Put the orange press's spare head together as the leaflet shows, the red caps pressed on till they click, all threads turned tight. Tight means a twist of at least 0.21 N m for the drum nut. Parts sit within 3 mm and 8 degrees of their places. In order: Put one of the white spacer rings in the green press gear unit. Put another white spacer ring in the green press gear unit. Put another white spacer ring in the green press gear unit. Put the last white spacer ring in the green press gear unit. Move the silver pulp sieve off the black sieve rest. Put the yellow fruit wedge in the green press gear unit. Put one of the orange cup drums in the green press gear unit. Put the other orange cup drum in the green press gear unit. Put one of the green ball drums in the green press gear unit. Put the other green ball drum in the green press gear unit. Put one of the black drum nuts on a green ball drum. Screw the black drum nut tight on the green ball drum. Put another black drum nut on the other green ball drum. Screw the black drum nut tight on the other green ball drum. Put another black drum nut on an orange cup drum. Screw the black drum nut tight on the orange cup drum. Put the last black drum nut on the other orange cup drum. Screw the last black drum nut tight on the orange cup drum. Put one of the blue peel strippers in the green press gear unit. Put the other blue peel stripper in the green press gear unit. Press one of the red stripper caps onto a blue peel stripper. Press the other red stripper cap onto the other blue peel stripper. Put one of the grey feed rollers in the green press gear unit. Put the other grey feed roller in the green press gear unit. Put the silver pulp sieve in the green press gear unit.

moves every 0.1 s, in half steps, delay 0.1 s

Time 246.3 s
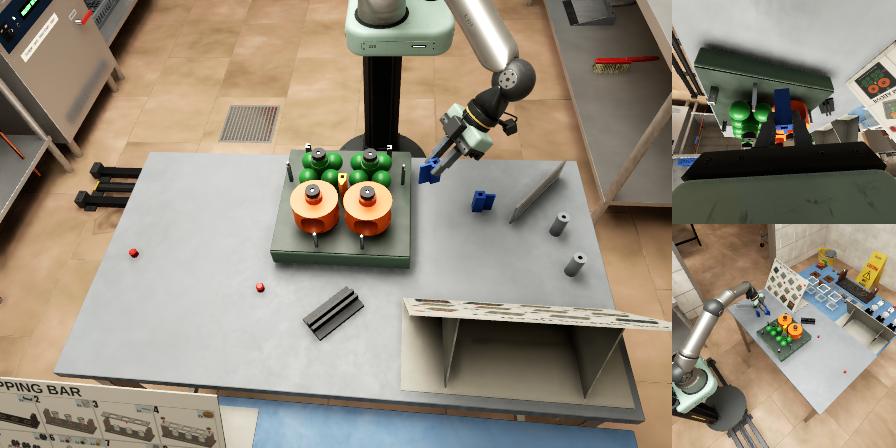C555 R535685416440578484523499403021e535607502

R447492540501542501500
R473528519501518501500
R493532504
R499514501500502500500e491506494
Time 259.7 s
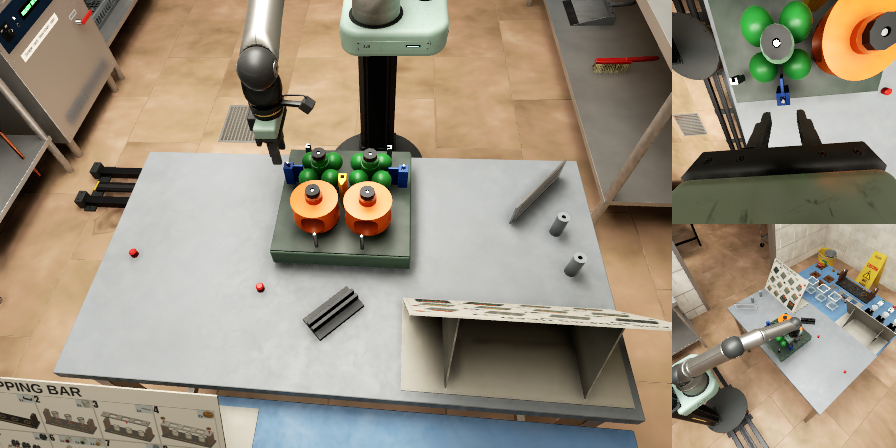C555 R450690433500600500490500401036e462606519

B500447499
B500441500
B500437500
B500435500
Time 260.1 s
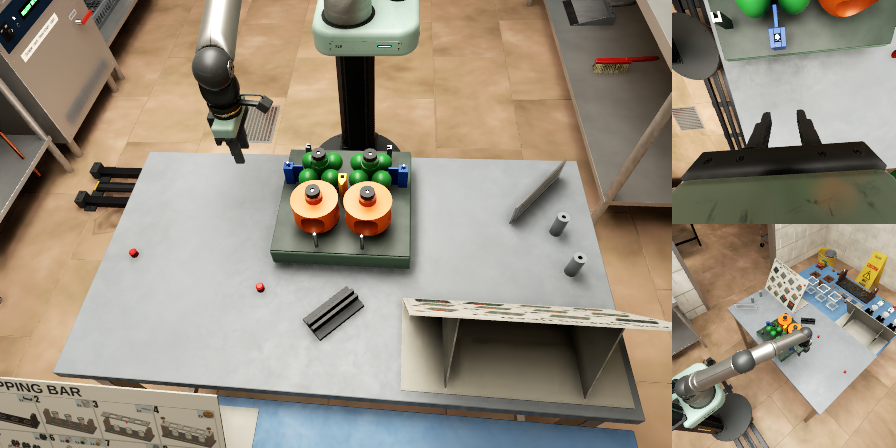C555 R426690436500600500490500401036e437606522

B500435499
B501436499
B501440500
B500445500
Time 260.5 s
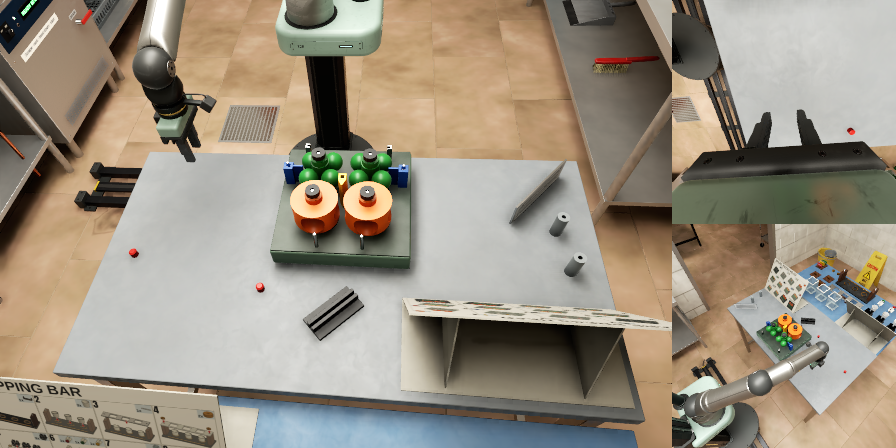C555 R397690438500600500490500401036e408606525

B500451500
R501500499 B500459500
B500468500
B500479499
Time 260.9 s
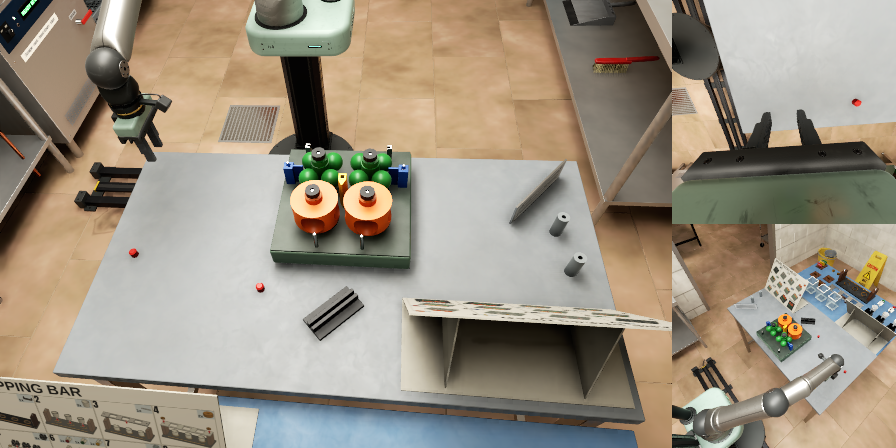C555 R378690440501600500490500401036e393606526

B500490499
hold
hold
hold
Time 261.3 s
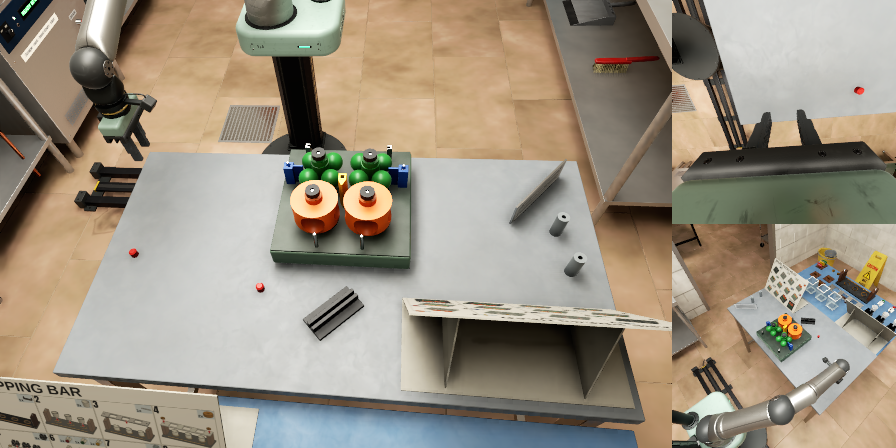C555 R372690441501600500489500401036e387606527

hold
R503500497499502499500
R521502478494508494500
R543506456489516489500
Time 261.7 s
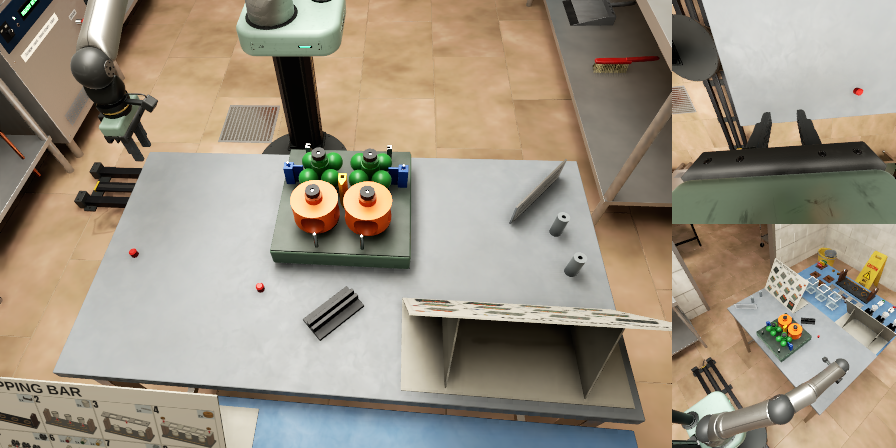C555 R374690439502600498487498401036e387606526

R568508430481524482500
R584508414476530476500
R589508405473534474500
R592508403473534474500e515530473
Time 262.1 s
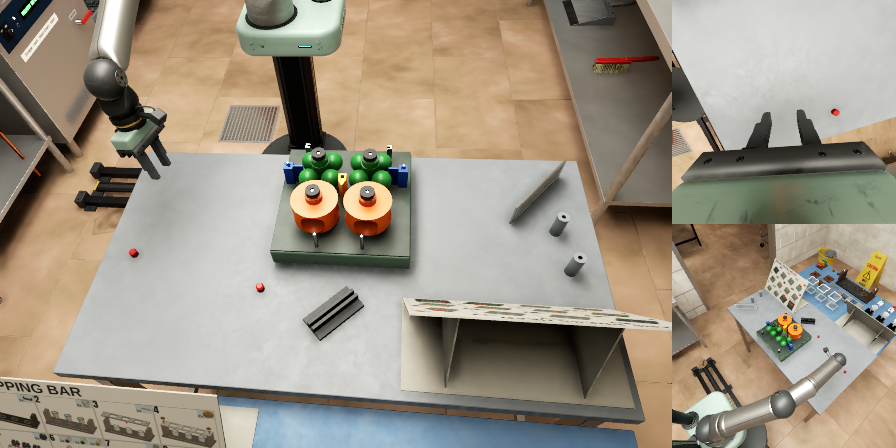C555 R391692421516597479464486408036e391611520

R592506403471534475500e518530470
R591506401473534474500e524530470
R592508403475532468500e524544464
R593510404477530464500
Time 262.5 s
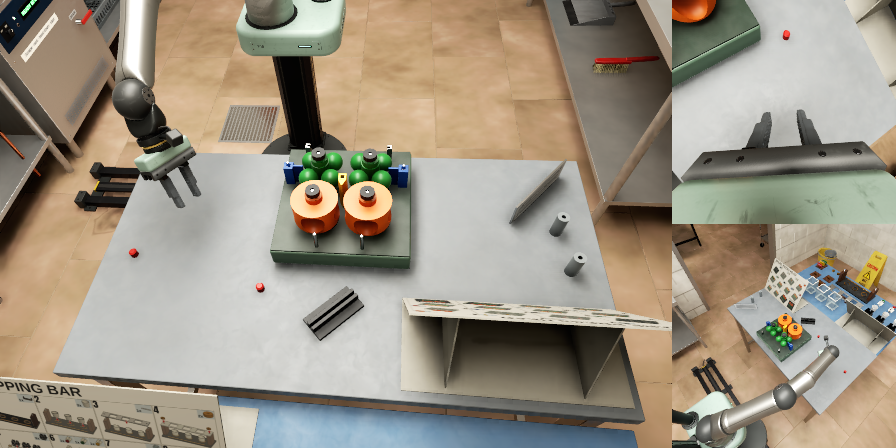C555 R408693402525588459442480421036e394617515

R591510404478528462500
R591508404478526462500
R591508404480526461500
R585508410481524462500
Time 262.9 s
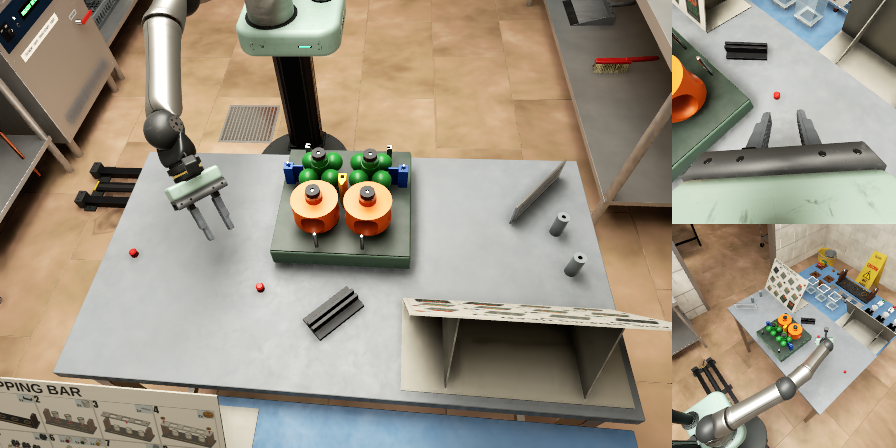C555 R428695381538571440422489438036e402631506

R568506427483520469500
R547504446486516478500
R524500470493510487500
R511502489
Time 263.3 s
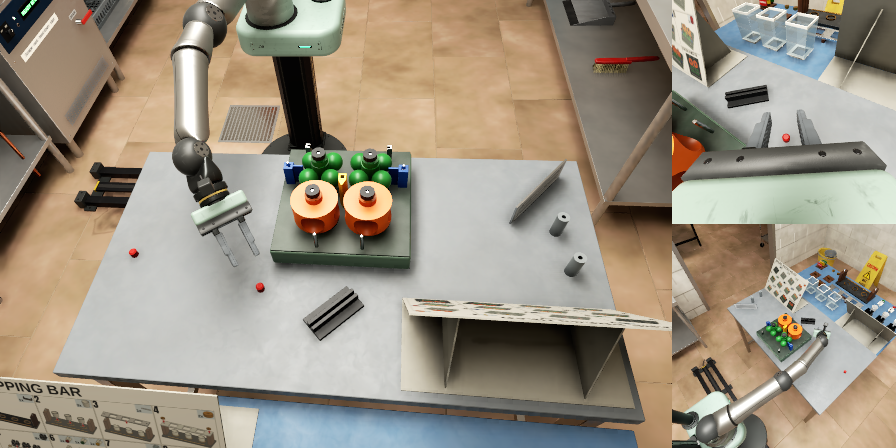C555 R442696367542555428414500450036e413647499

R503498497
hold
R499500499
hold
hold
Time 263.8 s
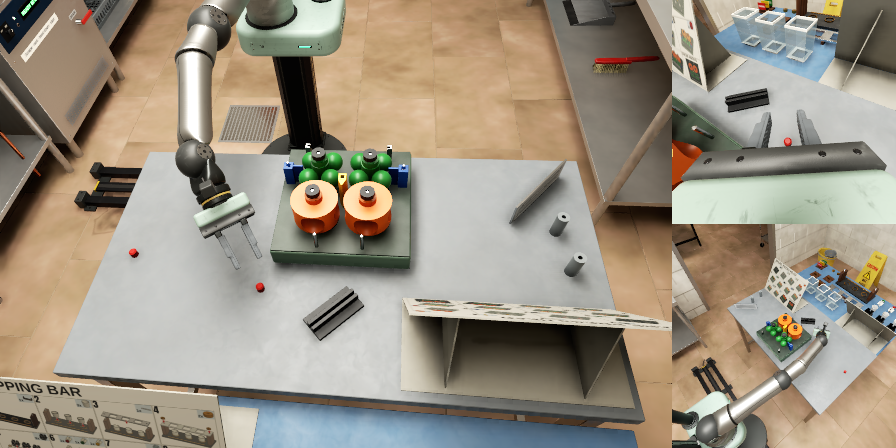C555 R442696366542555427413500450036e416649498

hold
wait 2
R501500501
hold
R500500500
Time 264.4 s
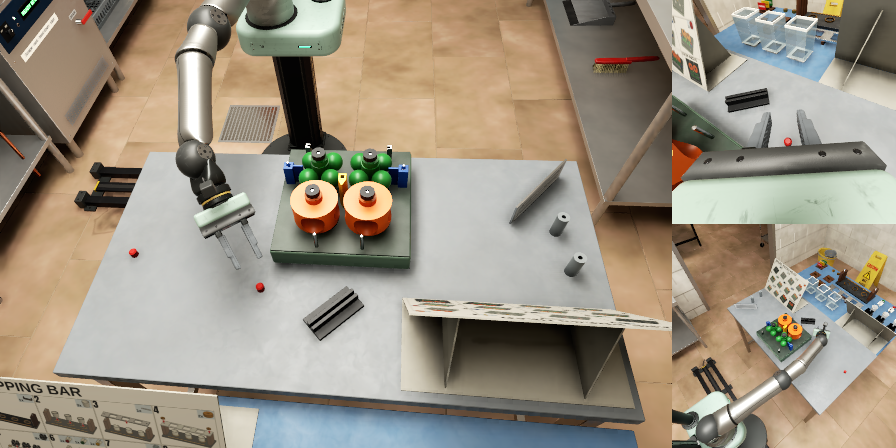C555 R442696366542555427413500450036e415649498

hold
hold
R500504500
R500516500e496518501
R500532500e496534501
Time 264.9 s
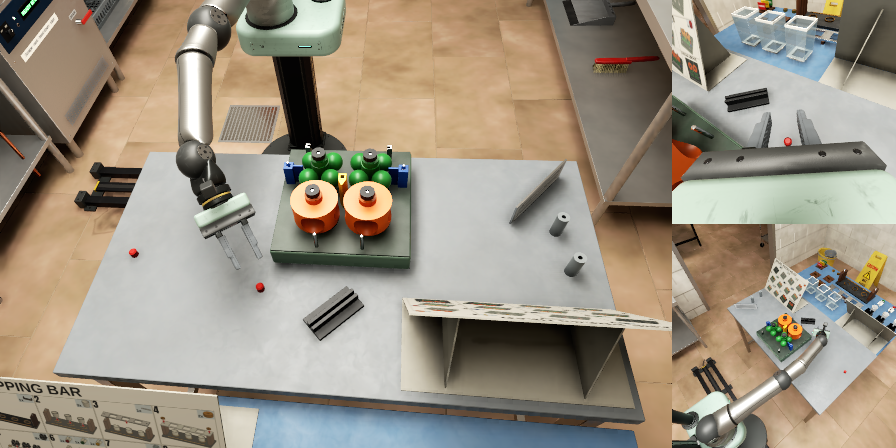C555 R442698366542555427413500450036e415651498

R500546500e500544500
R501548499e503544500
R500528500e500526500
R500522500e499520501
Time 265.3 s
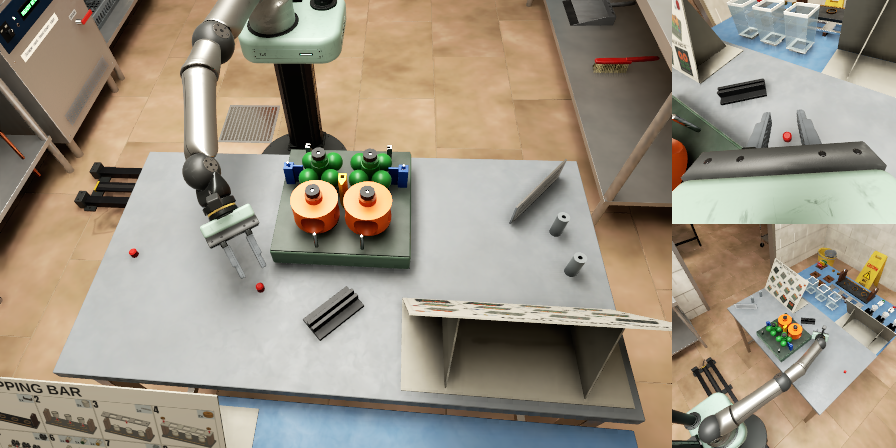C555 R442707366542555427413500450036e415659498

R500516500e499522501
R500520500e500520500
R499530501e500528503
R501538499
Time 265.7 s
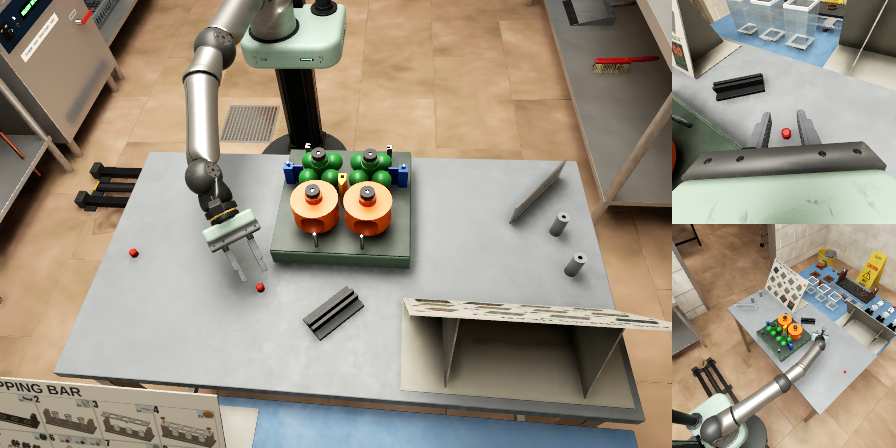C555 R442712366542555427413500450036e415665498

R501524499e500524500
R501508501e496510501
R499510501e497514503
R500508500
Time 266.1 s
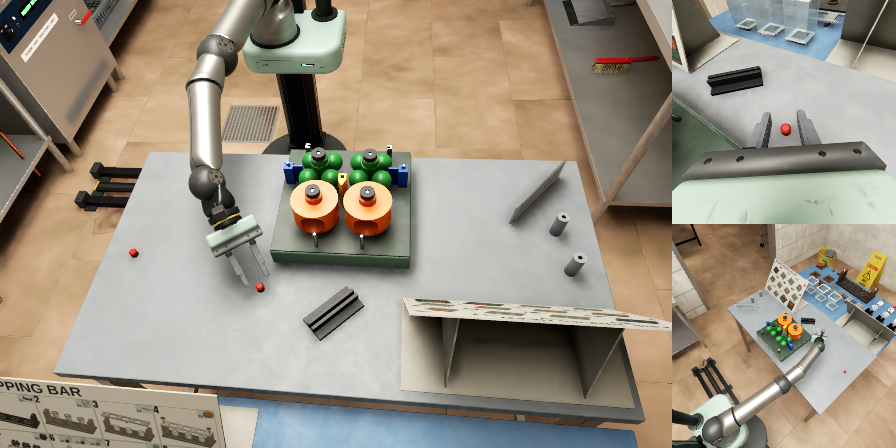C555 R442716366542555427413500451036e415668498

hold
hold
hold
hold
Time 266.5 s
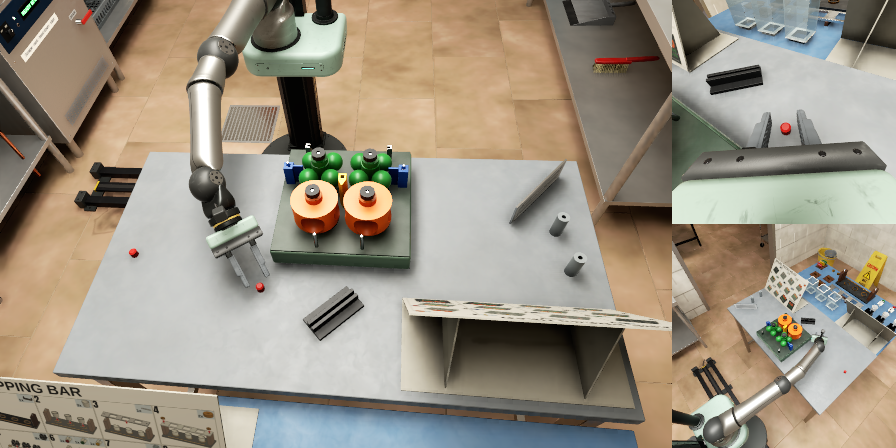C555 R442716366542555427413500450036e415669498

R501514499
R501528496
R503534497
R501528499
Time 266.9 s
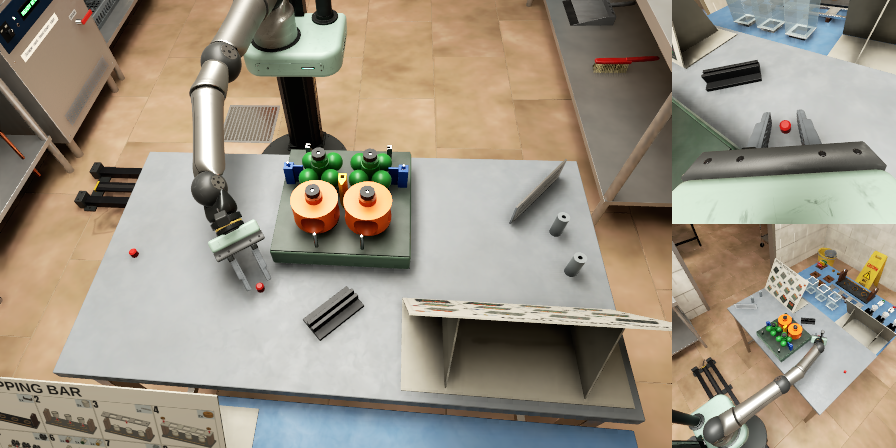C555 R443721366542555428413500450036e417673498

R499520499
R499512499499500501472
hold
hold
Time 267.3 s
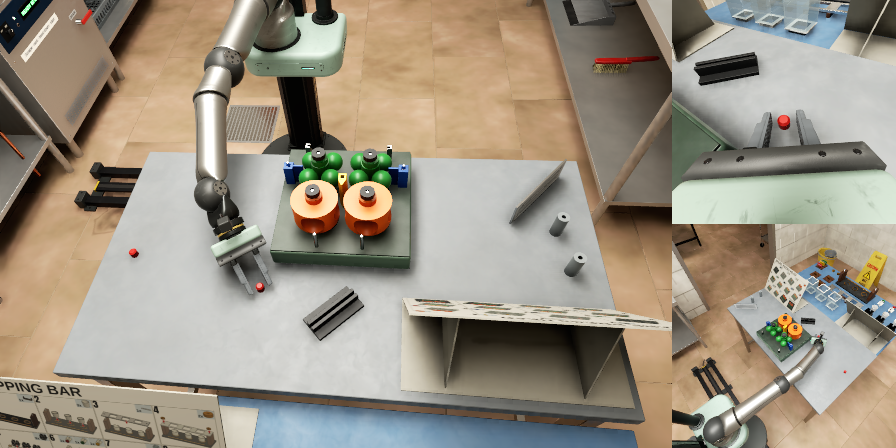C555 R442724366541555427413500450019e417676497

hold
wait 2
R501470501
R501440504
R505426524
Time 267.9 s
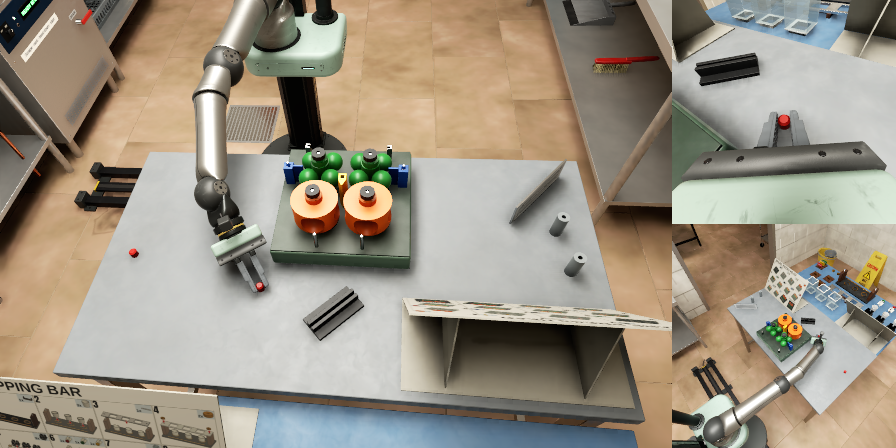C555 R443719366541554427413499450017e415670498

R512430545501496499500
R515432568501494499500
R523440592500492500500
R527442610500490500500
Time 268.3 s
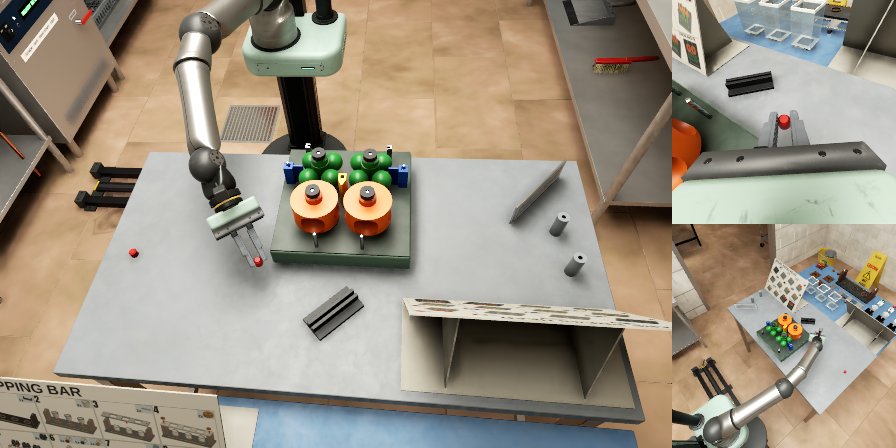C555 R446704377543554428414500448017e402645507

R529446617500490500500
R529452617503490500500
R531458620503490500500
R533466621500490500500
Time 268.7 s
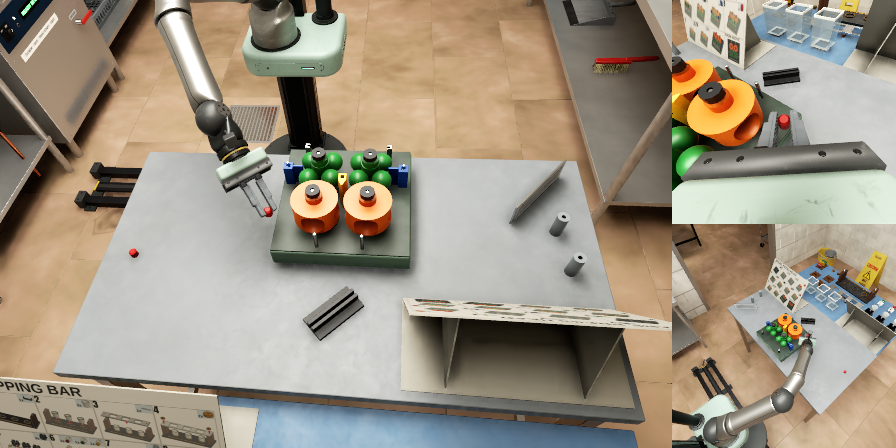C555 R452693403547555431418500443017e393624524

R531474620500490500500
R527486604501490499500
R521506573500492500500
R513516541
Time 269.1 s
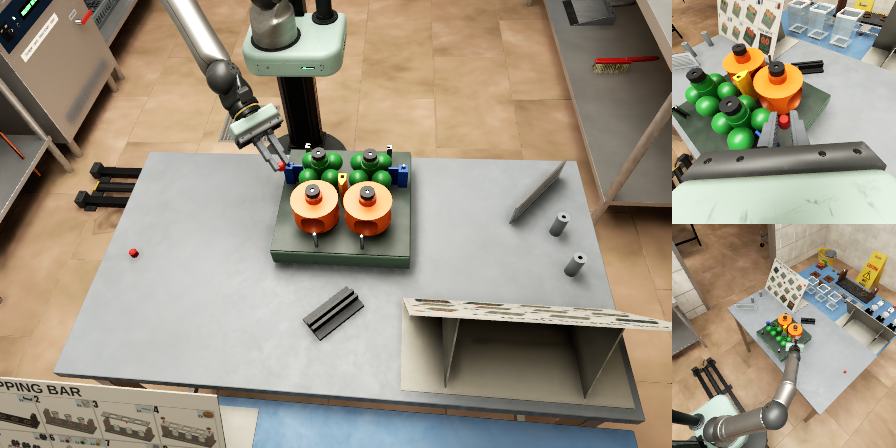C555 R458689427551555434421499438017e387615536

R507510518
R503504506501498499500
hold
hold
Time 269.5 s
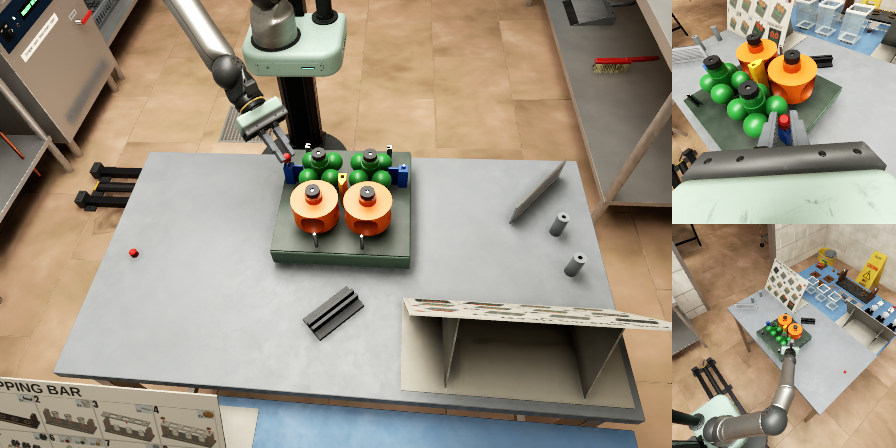C555 R459691431553555435422500437017e386616537

hold
R500500500
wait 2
R499506501
R499514501
R497518500
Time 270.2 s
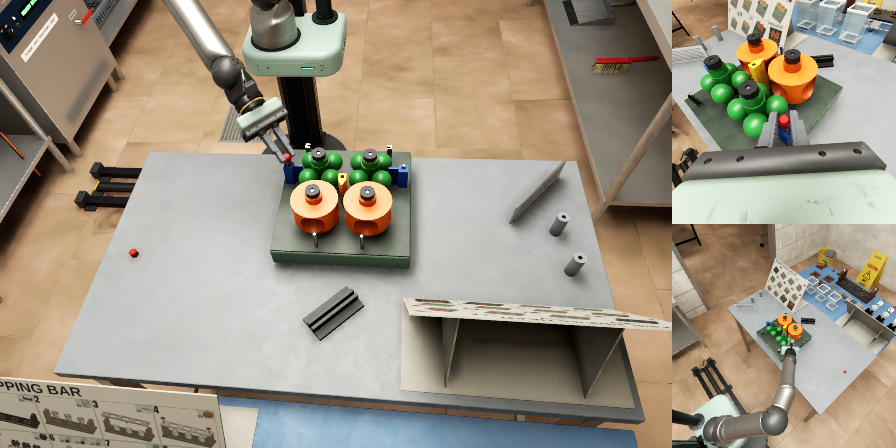C555 R459691431553555435423500437017e386616536

R499516499
R500520500
R500518500
R500514500
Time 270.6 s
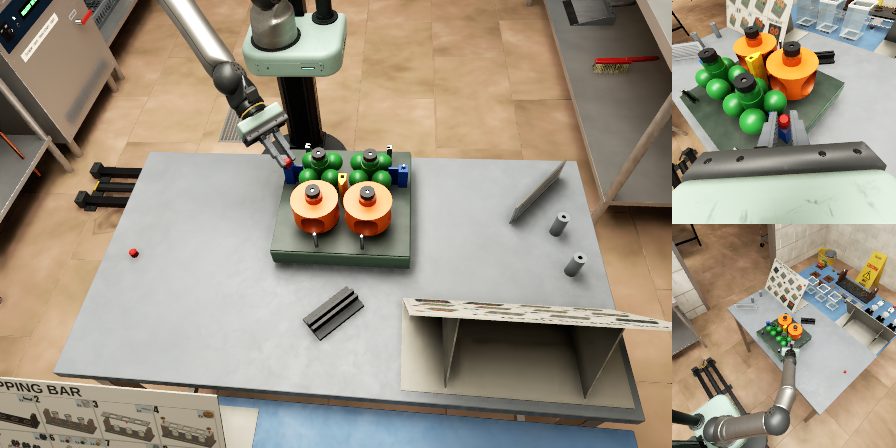C555 R459695431553554435422500437017e384619535

R499512501501500501500
R499504501
R500496503
R501494501
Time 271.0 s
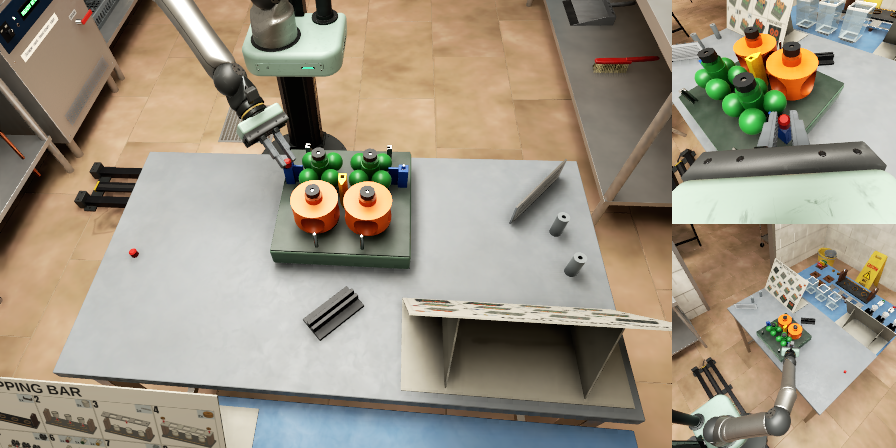C555 R459695431553554435422500437017e384619535

hold
hold
R499494501500500500519
hold
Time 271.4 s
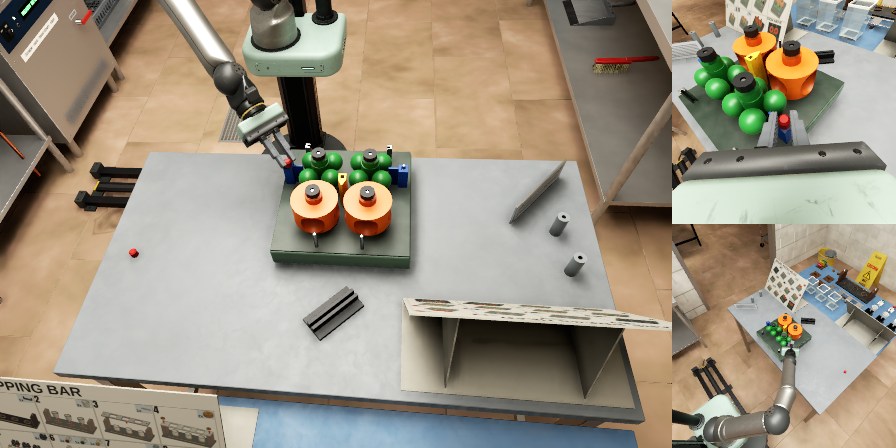C555 R459695431553555435422500437017e385618535

R499498501
hold
hold
hold
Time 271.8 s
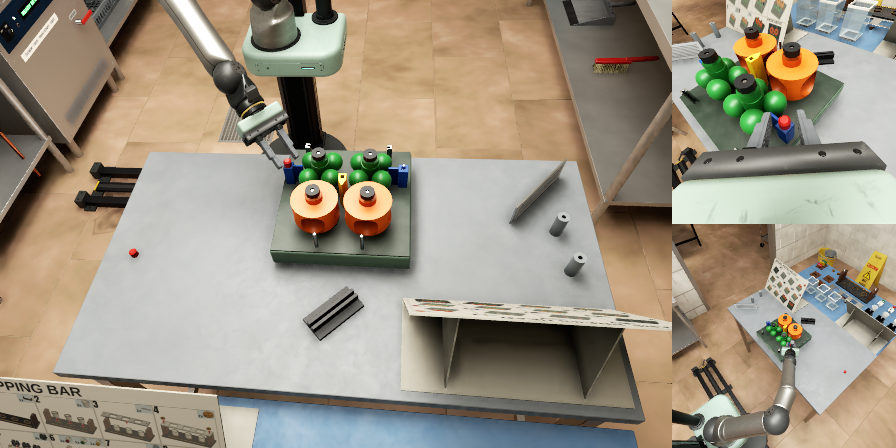C555 R459694431553555435422500437036e385618535

R494474497499500501500
R484450493497498506500
R456460482489486528500e516472524
R426490470480476553500e516484513
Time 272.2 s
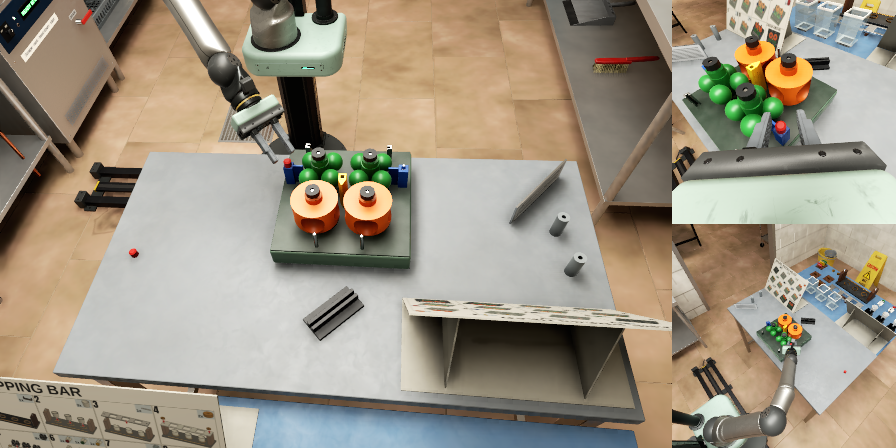C555 R456687430551556435424494435036e386614538

R406514462478470563500e510496498
R400526459480468564500e505506486
R399536458481466565500e501516482
R398538459483466567500e498520479
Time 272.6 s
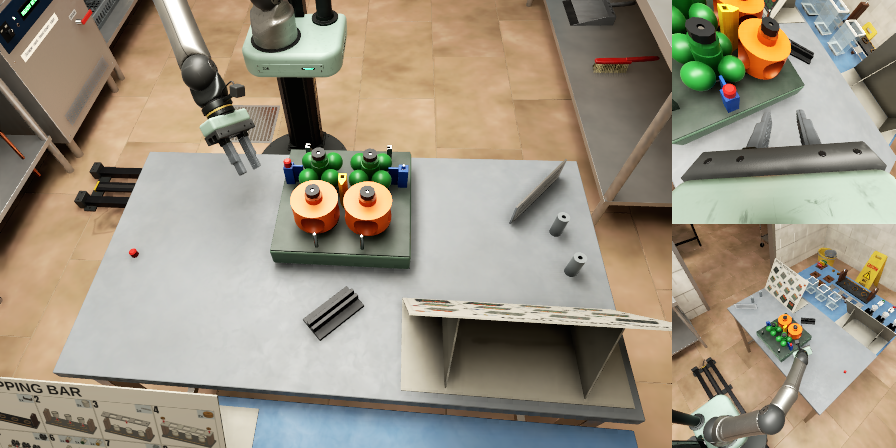C555 R433692420535568436460449424036e388614537

R399536460487464565500e497524475
R400536459490462565500e495530473
R399536458491462564500
R399534458494462564500
